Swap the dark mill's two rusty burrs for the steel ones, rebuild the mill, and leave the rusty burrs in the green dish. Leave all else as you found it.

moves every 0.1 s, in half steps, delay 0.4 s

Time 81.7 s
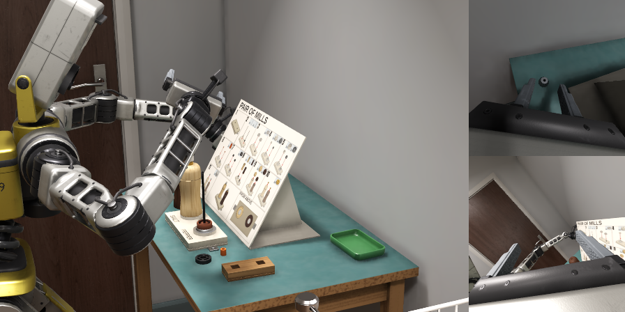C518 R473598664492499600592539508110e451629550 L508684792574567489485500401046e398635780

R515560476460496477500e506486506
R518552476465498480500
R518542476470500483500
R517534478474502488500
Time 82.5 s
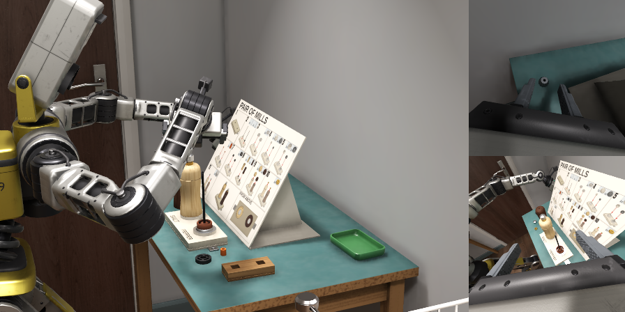C518 R475626657494559581600505504110e454625552 L508684792574567489485500401046e398635780

hold
hold
R500522507500500500460
R500548514500500500460
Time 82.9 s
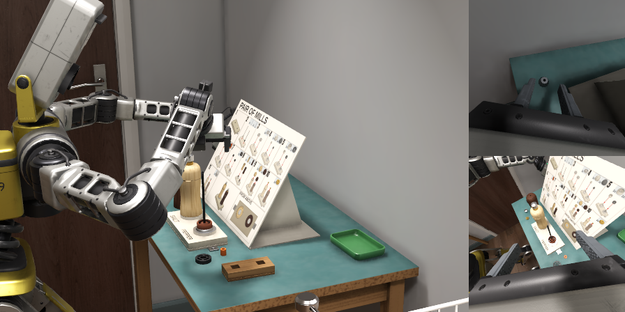C518 R477629654498567574600500502110e455624553 L508684792574567489485500401046e398635780

R500572522500500500460
R500586526500500500479
R499594528e503518502
R499596528
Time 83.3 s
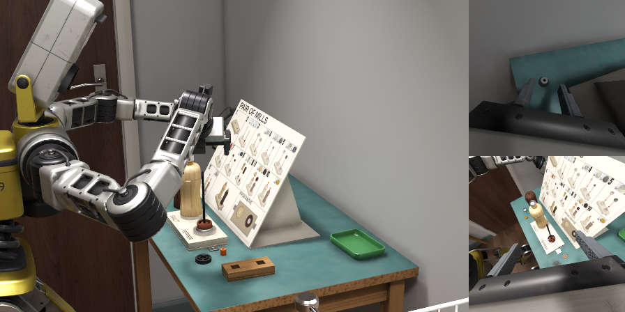C518 R477633655498567574600500502092e455625553 L508684792574567489485500401046e398635780

R499594528
R498592529
R498586532
R499578535
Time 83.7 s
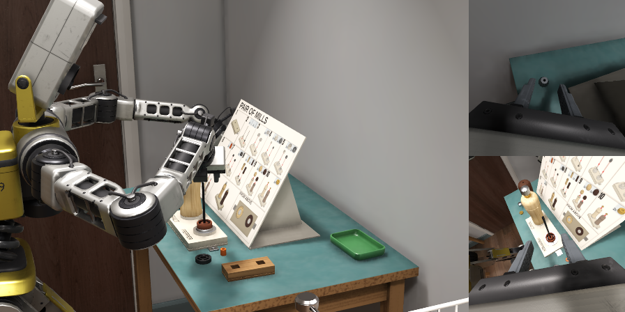C518 R477654662498567574600500502056e456630553 L508684792574567489485500401046e398635780

R498566539
R499554542
R500542540
R500530533e519512529
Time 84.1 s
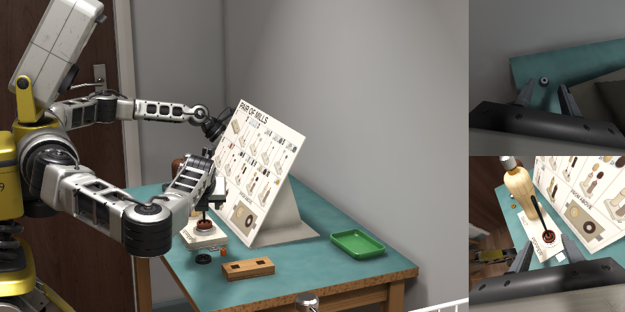C518 R476673669498567574600500502056e460637558 L508684792574567489485500401046e398635780

R498516518
R498504506501500498500
hold
R501500498
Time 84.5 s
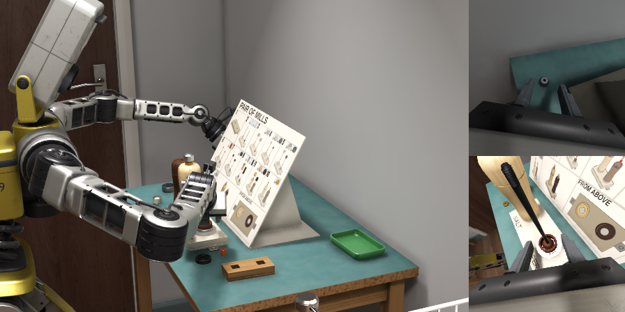C518 R476682677498567574600501502056e464641564 L508684792574567489485500401046e398635780

hold
hold
hold
R501500498500500500471
hold
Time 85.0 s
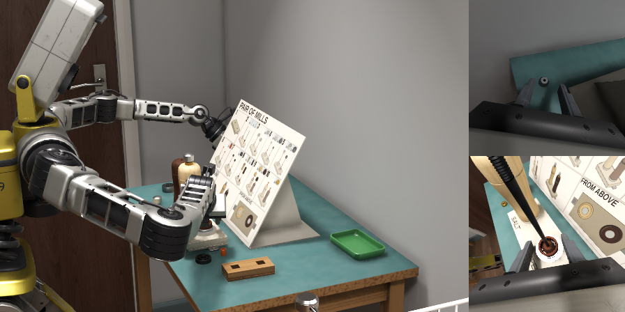C518 R476684678498567574600500502056e465642566 L508684792574567489485500401046e398635780

hold
hold
R500498500
R500484500
R500462500
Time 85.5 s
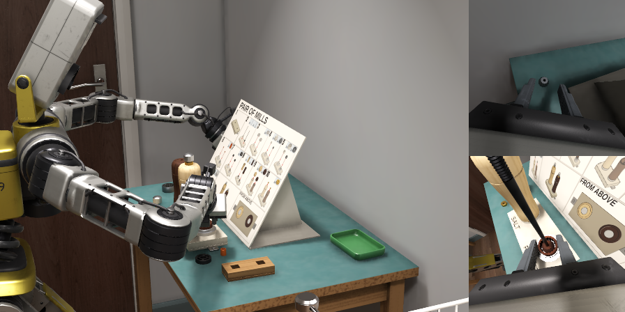C518 R476684678498567575600500502037e465642566 L508684792574567489485500401046e398635780

R500434500
R500410500
R500396500
R500392500
R499390502e511454512
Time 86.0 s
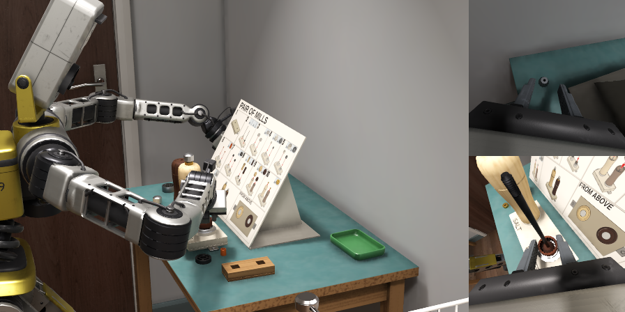C518 R476678678498567574600500502037e465639566 L508684792574567489485500401046e398635780

R502392501e511454512
R510408495500502500500e506462509 Le500500500
R524432485500506500500
R552472467500514500500
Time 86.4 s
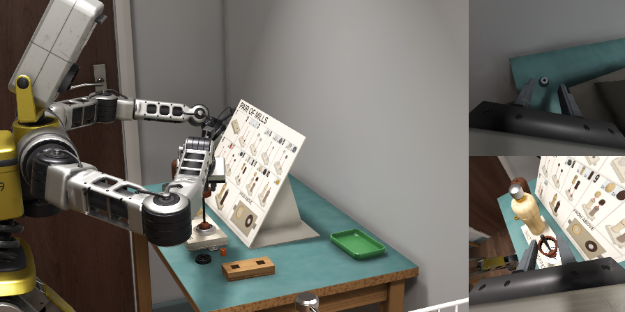C518 R476659678499567574600500502037e467633566 L508684792574567489485500401046e398635780

R576508452500520500500
R587530442500522500500
R590536441500524500500
R590538441500526500500
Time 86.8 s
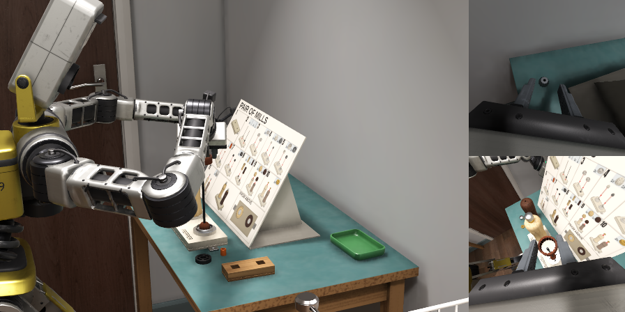C518 R480638675501567574600500499037e467625567 L508684792574567489485500401046e398635780

R590538441500524500500
R588538440500524500500
R590538441499526497500
R592538445499526497500
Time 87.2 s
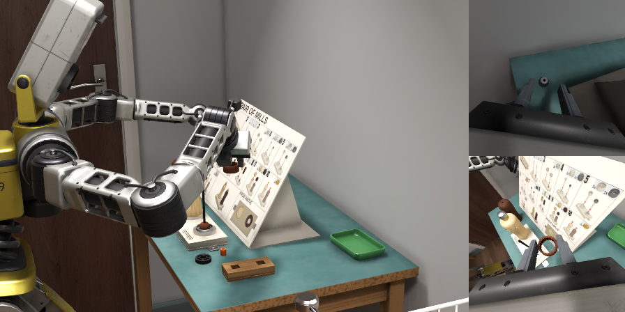C518 R499644663513567573598500482037e462628560 L508684792574567489485500401046e398635780

R594540454500526500500
R598544473500526500500e519506522 L500500500
R599546497500528500500
R594544525498528499500
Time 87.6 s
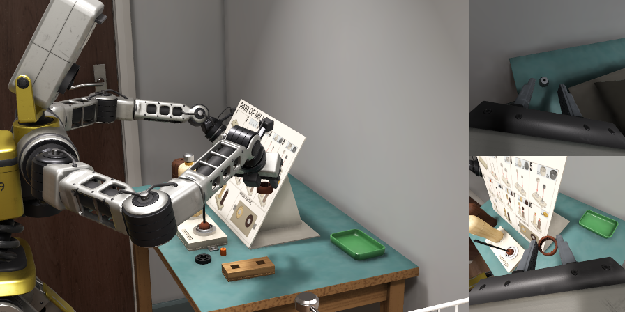C518 R519653650527567569593500464037e459631557 L508684792574567489485500401046e398635780

R586546548500528500500
R583544560501526498500
R579542565501524498500
R575542565501524498500
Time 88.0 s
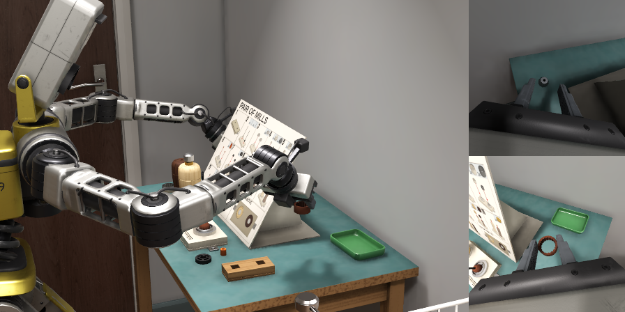C518 R540662646540567562584500446037e466633565 L508684792574567489485500401046e398635780

R566544559500524500500
R543546540
R519542522499506497500
R505526508
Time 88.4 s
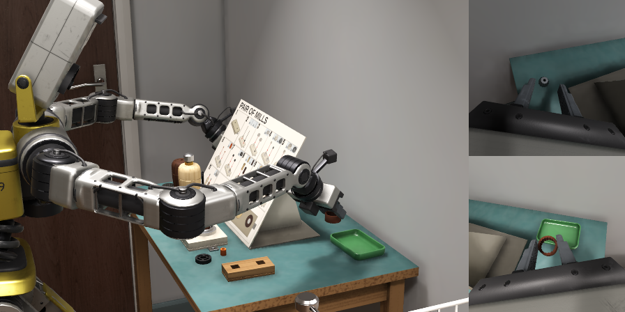C518 R558672658551567554573500431037e475637585 L508684792574567489485500401046e398635780

R500508504
hold
hold
R496520502
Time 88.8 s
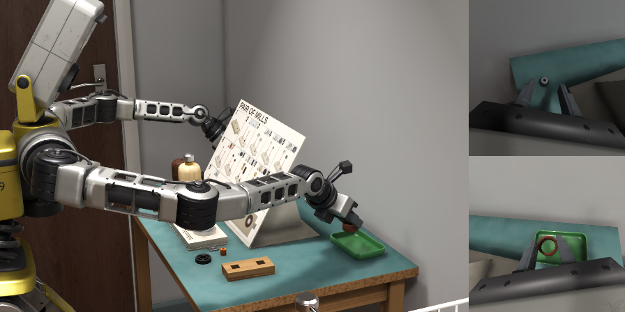C518 R566681664556567549566500425037e478640595 L508684792574567489485500401046e398635780

R492538502
R493540500
R497526501
R499514502
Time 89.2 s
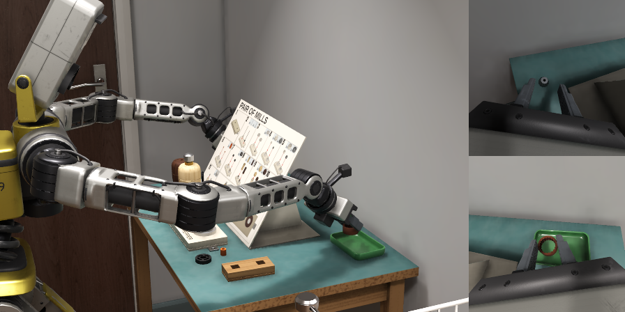C518 R566683665556567549566499425037e477641595 L508684792574567489485500401046e398635780

R500504500
hold
hold
hold
